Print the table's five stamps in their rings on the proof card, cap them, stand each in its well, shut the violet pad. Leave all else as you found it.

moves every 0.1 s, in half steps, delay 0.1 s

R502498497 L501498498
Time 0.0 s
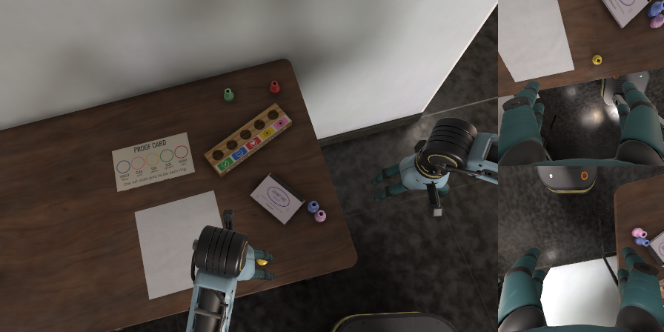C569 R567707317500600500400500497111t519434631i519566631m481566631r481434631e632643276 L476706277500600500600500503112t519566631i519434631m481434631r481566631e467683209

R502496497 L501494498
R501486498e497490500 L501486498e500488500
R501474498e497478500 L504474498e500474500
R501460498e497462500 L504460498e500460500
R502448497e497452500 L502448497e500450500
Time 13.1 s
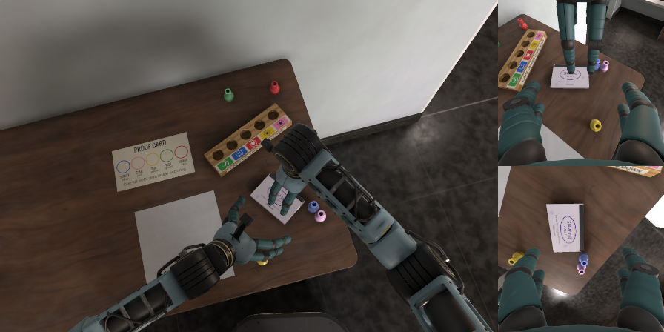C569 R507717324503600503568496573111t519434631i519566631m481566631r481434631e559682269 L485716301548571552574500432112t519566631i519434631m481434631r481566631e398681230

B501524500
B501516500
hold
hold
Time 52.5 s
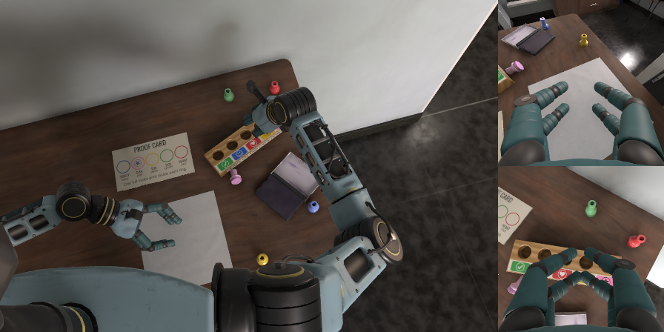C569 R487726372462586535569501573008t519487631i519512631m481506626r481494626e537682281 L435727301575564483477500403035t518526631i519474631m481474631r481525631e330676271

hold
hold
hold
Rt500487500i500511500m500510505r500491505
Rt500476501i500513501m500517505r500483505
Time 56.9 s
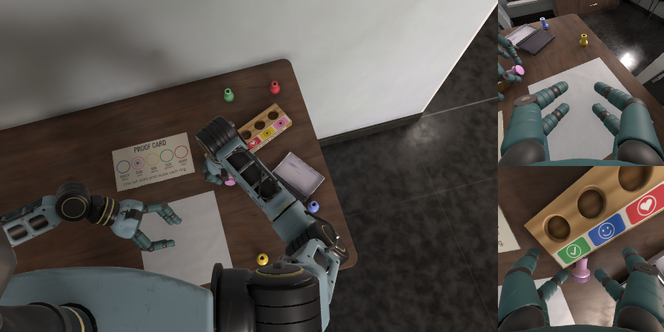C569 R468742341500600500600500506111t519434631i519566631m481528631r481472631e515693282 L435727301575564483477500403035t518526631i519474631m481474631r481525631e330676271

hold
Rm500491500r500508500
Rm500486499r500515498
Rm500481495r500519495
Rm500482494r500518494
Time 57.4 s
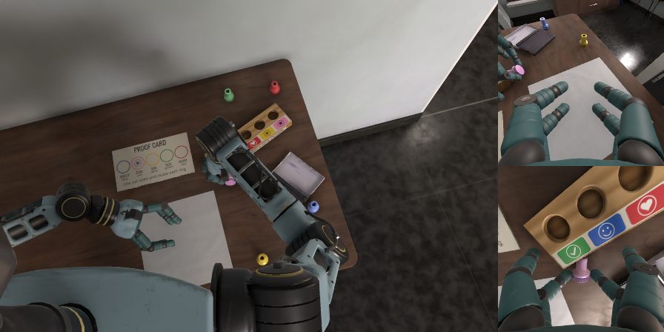C569 R468742341500600500600500506111t519434631i519566631m481520631r481480631e515693281 L435727301575564483477500403035t518526631i519474631m481474631r481525631e330676271

Rm500482493r500518493
Rm500482493
hold
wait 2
R500492497
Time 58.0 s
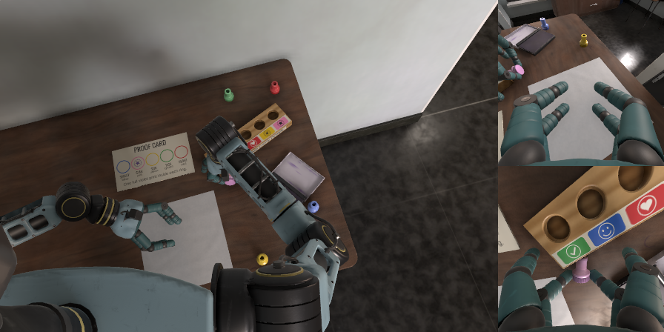C569 R468742341500600500600500506111t519434631i519566631m481519630r481481631e515693281 L435727301575564483477500403035t518526631i519474631m481474631r481525631e330676271

R499484494502500501500
R499462492509496504500e521496496
R498446489519488504500
R496448482536478509500
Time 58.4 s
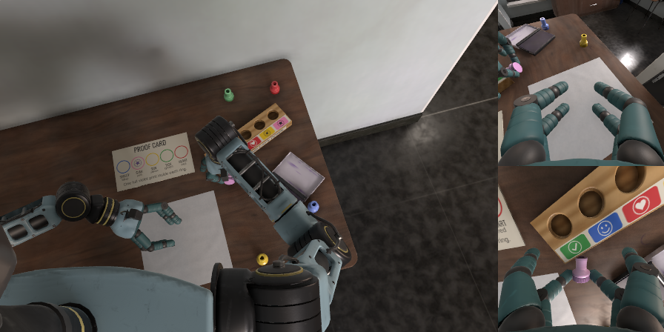C569 R468738341499600503600501507111t519434631i519566631m481519630r481481631e517693281 L435727301575564483477500403035t518526631i519474631m481474631r481525631e330676271

R495464476550468513500
R493482472560462517500
R492494471564460518500
R492500471564460521500
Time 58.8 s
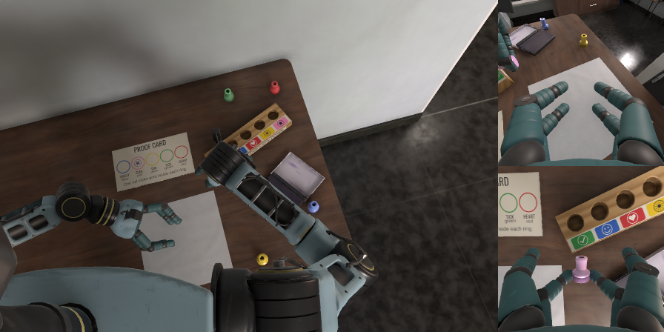C569 R467733338489595531596503526111t519434631i519566631m481519630r481481631e527692272 L435727301575564483477500403035t518526631i519474631m481474631r481525631e330676271

R492502471564460525500
R492502471562458531500
R490504473561458536500
R492504474558458539500
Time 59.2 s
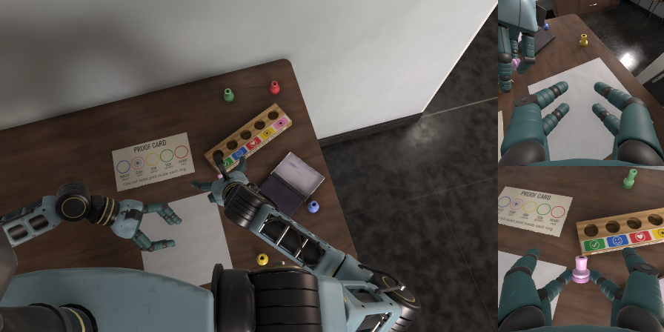C569 R465732334465574557587503549111t519434631i519566631m481519630r481481631e541685256 L435727301575564483477500403035t518526631i519474631m481474631r481525631e330676271

R492508474554458541500
R495512476551462538500
R497520478545466534500
R499528482534474525500
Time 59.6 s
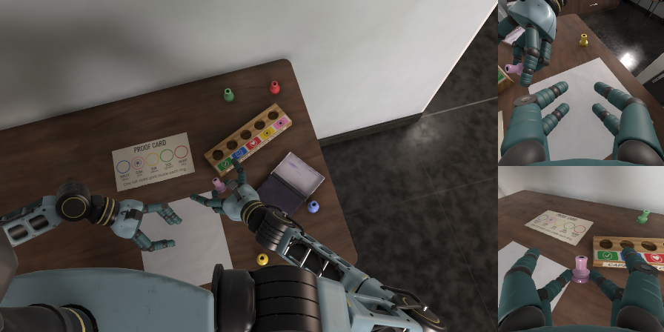C569 R463733331436543564572502569111t519434631i519566631m481519630r481481631e548678247 L435727301575564483477500403035t518526631i519474631m481474631r481525631e331676271

R500534487522482517500
R498530493
R498522496
R498514499502500501500
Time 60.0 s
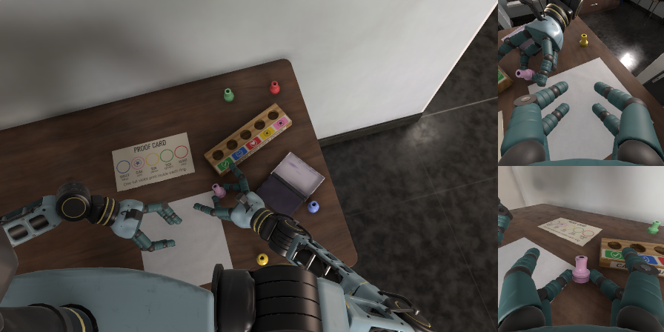C569 R462738329427528562564500577111t519434631i519566631m481519630r481481631e545681246 L435727301575564483477500403035t518526631i519474631m481474631r481525631e331676271

R501510498
hold
hold
hold
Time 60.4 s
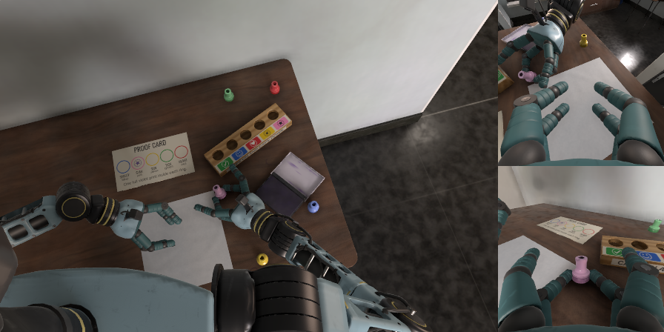C569 R462740329426528562564500577111t519434631i519566631m481519630r481481631e544682246 L435727301575564483477500403035t518526631i519474631m481474631r481525631e331676271

hold
hold
Rt500503500i500497500m500497500r500503499
Rt500512500i500488500m500502501r500499500
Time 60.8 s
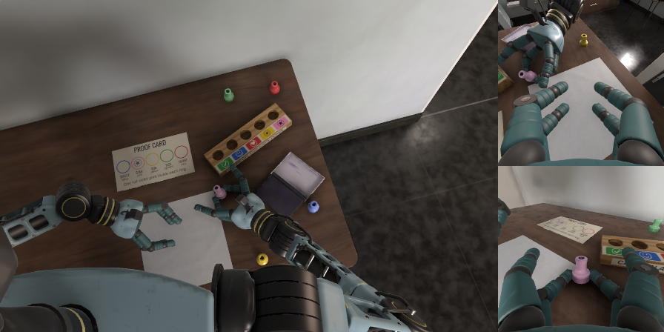C569 R462740329427528562564500577111t519434631i519566631m481519630r481481631e544682246 L435727301575564483477500403035t518526631i519474631m481474631r481525631e331676271

Rt500512500
Rt500511499i500489499r500499500
Rt500511500i500489500
Rt500512500i500489500
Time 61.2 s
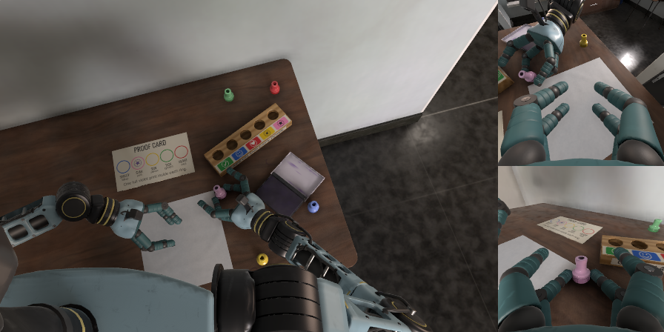C569 R462740329427528562564500576088t519448631i519553631m481521631r481479631e544682246 L435727301575564483477500403035t518526631i519474631m481474631r481525631e331676271

Rt500513500i500488500
Rt500512500i500489500
Rt500512500i500489500
Rt500505500i500488500
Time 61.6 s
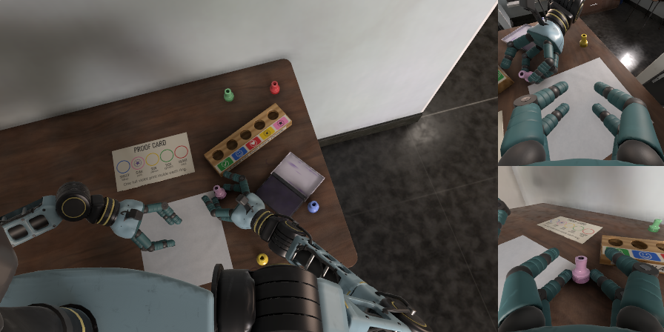C569 R462740329427528562564500576060t519464631i519540631m481521631r481479631e544682246 L435727301575564483477500403035t518526631i519474631m481474631r481525631e331676271

Rt500505500i500495500
Rt500503500i500495500
Ri500496500m500507500r500493500
Rm500510500
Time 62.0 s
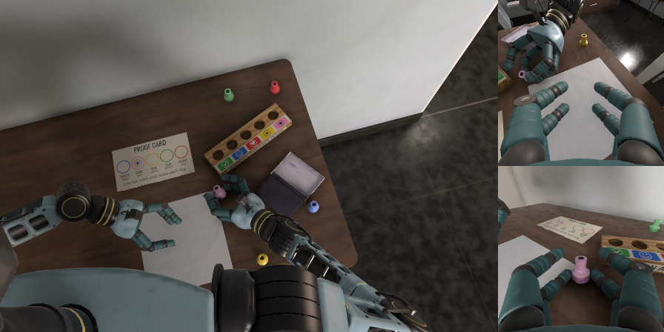C569 R462740329427528562564500576045t519470631i519532631m481521631r481478631e544682246 L435727301575564483477500403035t518526631i519474631m481474631r481525631e331676271

Rm500508500
Rm500503500r500497500
hold
R508482493495500496500
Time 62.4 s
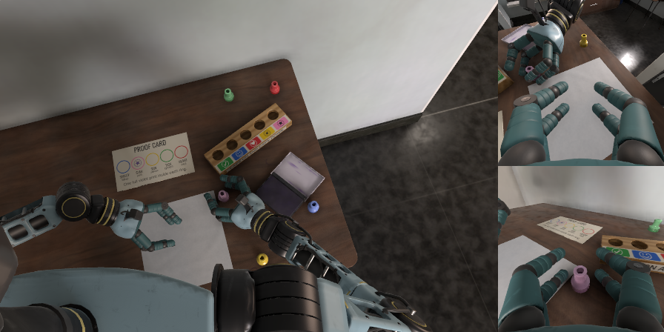C569 R462740329427528562564500576042t519470631i519529631m481529631r481472631e544682246 L435727301575564483477500403035t518526631i519474631m481474631r481525631e331676271

R516462485490500490500
R514452485478502476500
R504456491466504462500
R498466499458506453500
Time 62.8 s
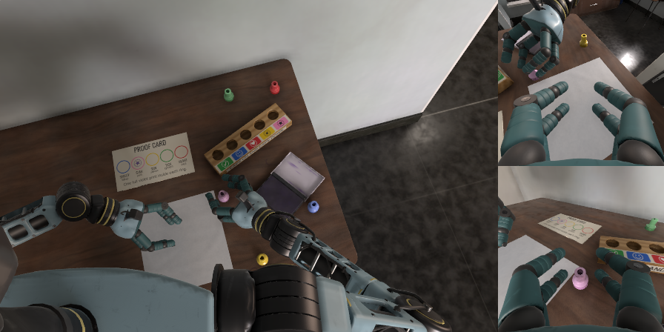C569 R464734327430539560565501576042t519470631i519529631m481529631r481472631e549677246 L435727301575564483477500403035t518526631i519474631m481474631r481525631e331676271

R499474502456506449500e533448610
R500480500457504450500
R500482497462502457500
R496486495471500468500
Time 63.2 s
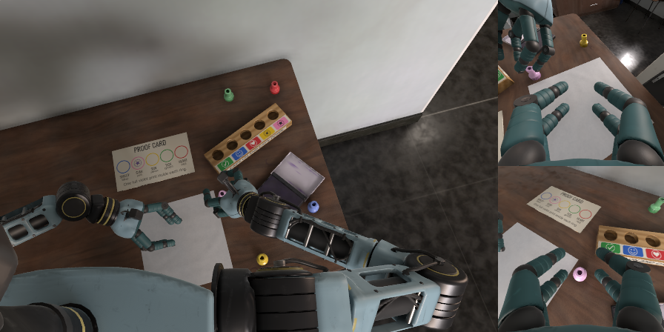C569 R464731328448571548568500573042t519470631i519529631m481529631r481472631e556668263 L435728301575564483477500403035t518526631i519474631m481474631r481525631e331676271

R496490495478500479500
hold
R498498499495500494500
R500498500
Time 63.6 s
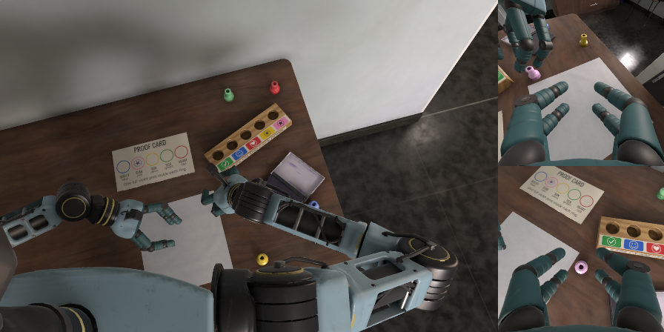C569 R464729327457582539568500573042t519470631i519529631m481529631r481472631e554669270 L435727301575564483477500403035t518526631i519474631m481474631r481525631e331676271

hold
hold
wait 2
R496520502t500505500i500494500m500495500r500505500
R491538506
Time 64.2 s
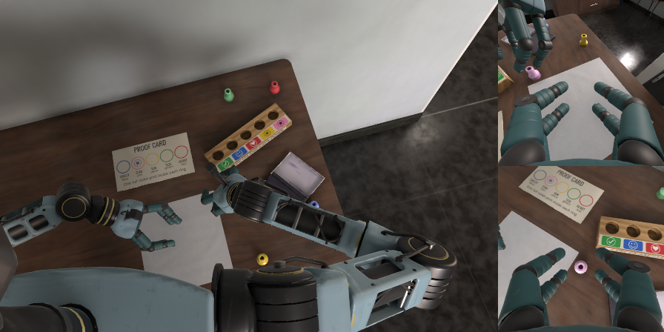C569 R464729327458582539568500573042t519470631i519529631m481529631r481472631e553669270 L435727301575564483477500403035t518526631i519474631m481474631r481525631e331676271

R490544507t500505500i500494500m500494500
R490536507t500503499i500495499m500495499r500504499
R494524505t500511496i500483494m500483494r500517495
R495512504t500505499i500492498m500493498r500507499
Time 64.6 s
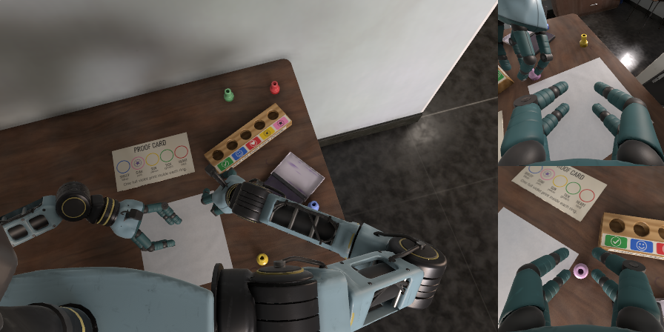C569 R463736328458582539568500573030t519476631i519523631m481523631r481476631e550673270 L435727301575564483477500403035t518526631i519474631m481474631r481525631e331676271

Rt500509498i500486495m500485495r500514496
Rt500496503i500509503m500508503r500493503
Rt500495502i500510503m500509503r500491503
Rm500511503r500490503
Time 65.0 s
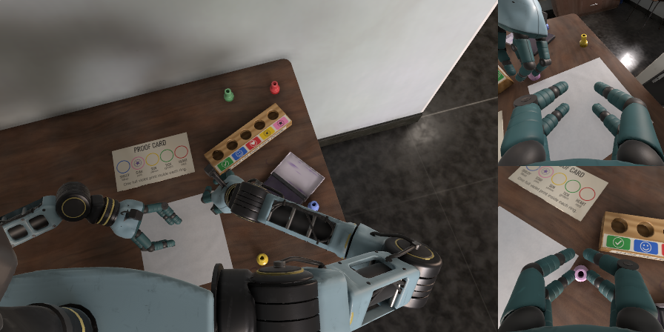C569 R462737329458582539568500573011t519484629i519511628m481515629r481484629e549674271 L435727301575564483477500403035t518526631i519474631m481474631r481525631e331676271

Rm500504501r500496501
R500500497r500500499
Rt500509500i500491500m500487499r500512499
Rm500481494r500519494
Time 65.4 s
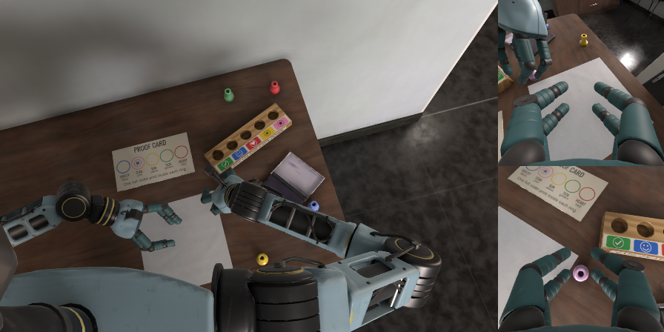C569 R462737329458582539568500573027t519478631i519522631m481524632r481477632e549674270 L435727301575564483477500403035t518526631i519474631m481474631r481525631e331676271

Rm500482494r500518494
Rm500482492r500518492
Rm500482492r500518492
hold
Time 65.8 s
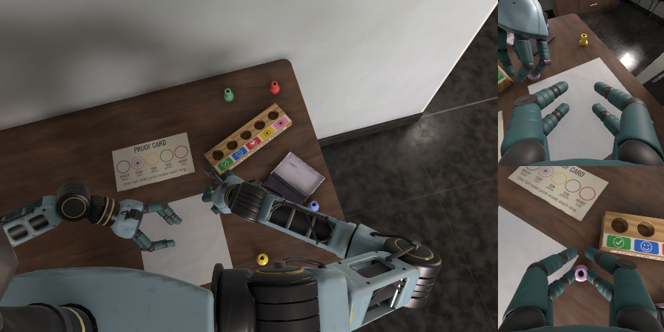C569 R462737329458582539568500573008t519487631i519512631m481513630r481487630e549674270 L435727301575564483477500403035t518526631i519474631m481474631r481525631e331676271

Rm500483492
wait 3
R500496500
R502488501
R505464506
R513442520
R532436551
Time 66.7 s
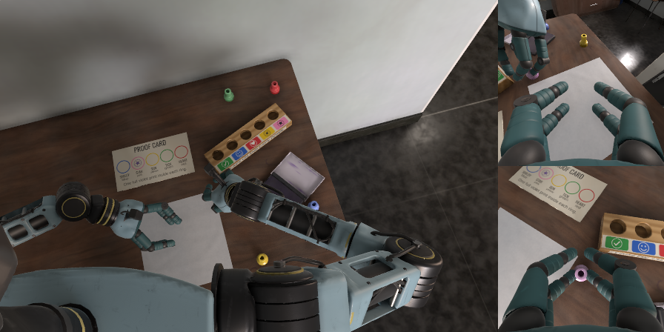C569 R462735329458582539568500573008t519487631i519512631m481513630r481487630e550674271 L435727301575564483477500403035t518526631i519474631m481474631r481525631e331676271

R552446584e521454536
R567466611499500502500
R574482621
R576492625
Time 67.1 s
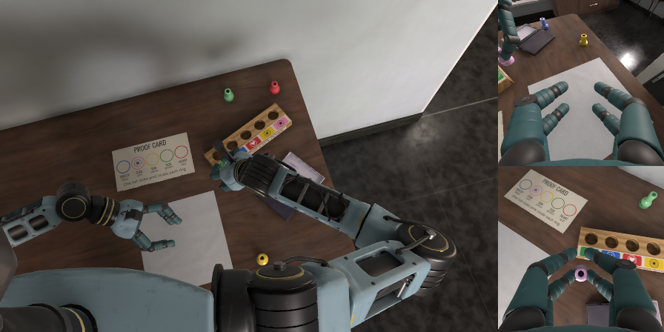C569 R470726342458582539568500573008t519487631i519512631m481513630r481487630e553667276 L435727301575564483477500403035t518526631i519474631m481474631r481525631e330676271

R578496626
R576496625
R576498622
R568502609500500500500
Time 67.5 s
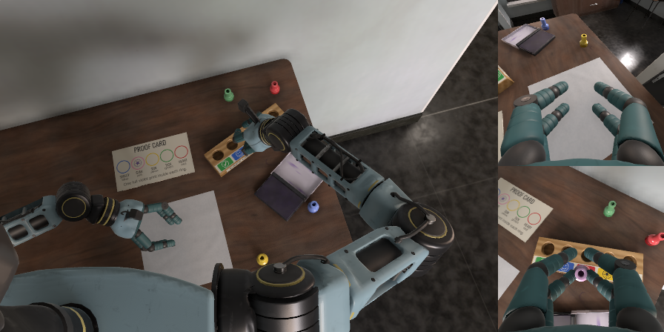C569 R483725364457582538568501573008t519487631i519512631m481513630r481487630e551665283 L435727301575564483477500403035t518526631i519474631m481474631r481525631e330676271

R557506593
R539512564
R524516538
R511514516500502497500
